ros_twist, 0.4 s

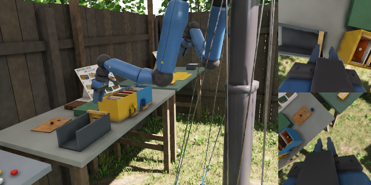R 448 -433 343, 51 -16 -85, -31 -95 0, 19. L 524 334 168, 30 7 -95, 26 -97 1, 34. Base. Camera -438 1061 505, 65 -72 -25, -75 -66 -6

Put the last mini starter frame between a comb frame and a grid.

right_twist: {linear: {x: 0.000, y: 0.000, z: 0.000}, angular: {x: 0.00, y: 0.00, z: 0.00}}
right_gripper: {position: 0.019}
left_twist: {linear: {x: -0.008, y: 0.037, z: -0.024}, angular: {x: 0.00, y: 0.00, z: 0.00}}
left_gripper: {position: 0.034}
cmd_vel: {linear: {x: 0.000, y: 0.000}, angular: {z: 0.000}}
